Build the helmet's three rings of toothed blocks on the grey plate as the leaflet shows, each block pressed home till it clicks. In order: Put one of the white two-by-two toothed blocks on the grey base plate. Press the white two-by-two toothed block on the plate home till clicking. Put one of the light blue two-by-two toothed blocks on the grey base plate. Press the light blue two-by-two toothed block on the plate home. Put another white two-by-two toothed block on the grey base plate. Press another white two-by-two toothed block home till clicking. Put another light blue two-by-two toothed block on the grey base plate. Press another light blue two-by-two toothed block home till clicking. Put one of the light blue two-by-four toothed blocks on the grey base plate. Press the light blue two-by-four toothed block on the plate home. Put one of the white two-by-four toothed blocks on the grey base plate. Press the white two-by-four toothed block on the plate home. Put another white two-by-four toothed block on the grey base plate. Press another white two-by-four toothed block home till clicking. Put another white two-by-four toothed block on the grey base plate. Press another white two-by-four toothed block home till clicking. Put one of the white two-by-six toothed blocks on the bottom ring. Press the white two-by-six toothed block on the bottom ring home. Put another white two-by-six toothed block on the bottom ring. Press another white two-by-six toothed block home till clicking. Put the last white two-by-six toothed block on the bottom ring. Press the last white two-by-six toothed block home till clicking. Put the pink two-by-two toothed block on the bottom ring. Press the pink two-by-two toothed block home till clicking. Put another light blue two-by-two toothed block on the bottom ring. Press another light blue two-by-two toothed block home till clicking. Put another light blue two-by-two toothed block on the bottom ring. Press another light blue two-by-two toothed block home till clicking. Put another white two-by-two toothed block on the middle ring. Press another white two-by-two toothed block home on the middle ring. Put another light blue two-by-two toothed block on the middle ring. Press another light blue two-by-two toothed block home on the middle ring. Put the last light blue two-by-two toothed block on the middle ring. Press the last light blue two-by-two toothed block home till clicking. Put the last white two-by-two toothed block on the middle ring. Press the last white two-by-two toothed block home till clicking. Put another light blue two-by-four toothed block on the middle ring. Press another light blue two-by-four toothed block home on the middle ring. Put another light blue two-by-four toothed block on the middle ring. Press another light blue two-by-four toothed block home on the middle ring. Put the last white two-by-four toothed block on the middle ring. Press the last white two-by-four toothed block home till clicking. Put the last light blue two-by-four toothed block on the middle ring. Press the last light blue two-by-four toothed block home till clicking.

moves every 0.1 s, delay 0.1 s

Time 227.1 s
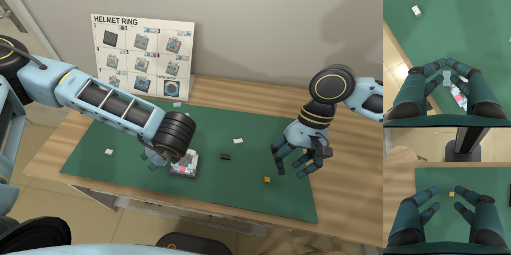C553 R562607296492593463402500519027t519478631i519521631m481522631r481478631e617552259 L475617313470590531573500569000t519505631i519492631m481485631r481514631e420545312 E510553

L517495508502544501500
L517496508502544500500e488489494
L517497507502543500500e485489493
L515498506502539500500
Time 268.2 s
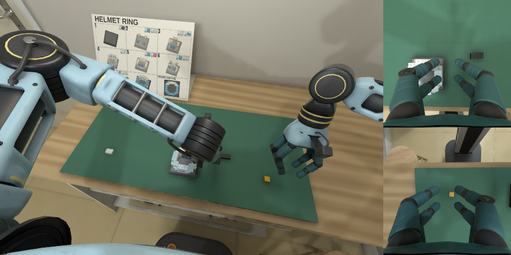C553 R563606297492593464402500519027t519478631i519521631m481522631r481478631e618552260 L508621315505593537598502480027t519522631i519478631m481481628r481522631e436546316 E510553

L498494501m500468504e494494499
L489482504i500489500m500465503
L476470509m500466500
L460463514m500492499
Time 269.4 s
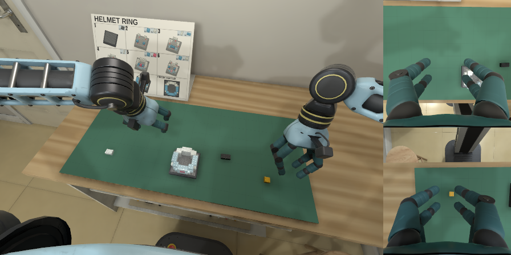C553 R563606296492593463402499519027t519478631i519521631m481522631r481478631e618552259 L468600331508593537598499480060t519538631i519462631m481461631r481539631e392540293 E510553

L446497520
L459502515
L472506509
L485507505
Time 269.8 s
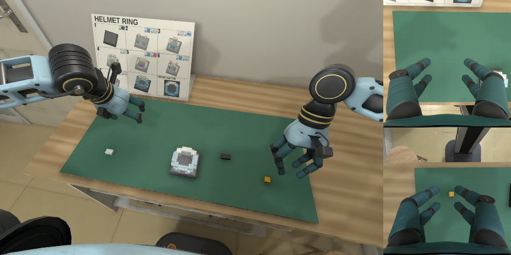C553 R563606297492593463402500519027t519478631i519521631m481522631r481478631e618552259 L451599338508593537598499480060t519538631i519462631m481461631r481539631e381545279 E510553

L493506501
L498503500
hold
hold
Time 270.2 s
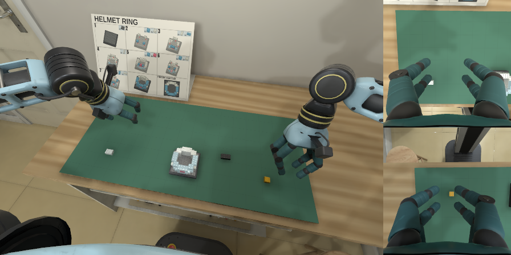C553 R563606297492593463402500519027t519478631i519521631m481522631r481478631e618552259 L448601339507593537598500481060t519538631i519462631m481461631r481539631e380547277 E510553

hold
hold
hold
hold
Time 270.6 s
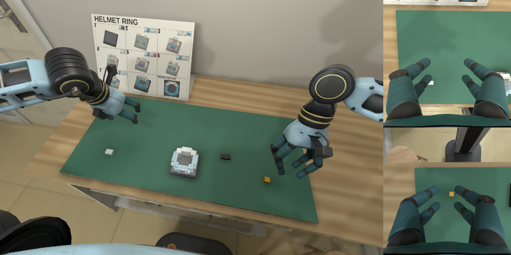C553 R563606297493593463402500519027t519478631i519521631m481522631r481478631e618552259 L448601339507593537598500481060t519538631i519462631m481461631r481539631e380547277 E510553

hold
hold
hold
hold
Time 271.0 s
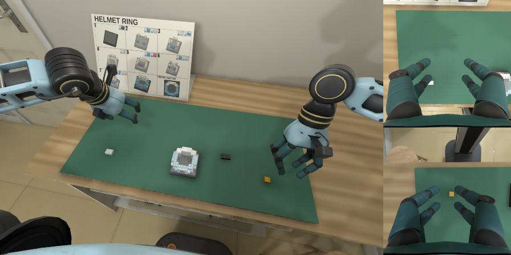C553 R563606297493593463402500519027t519478631i519521631m481522631r481478631e618552259 L448601339507593537598500481060t519538631i519462631m481461631r481539631e380547277 E510553

done
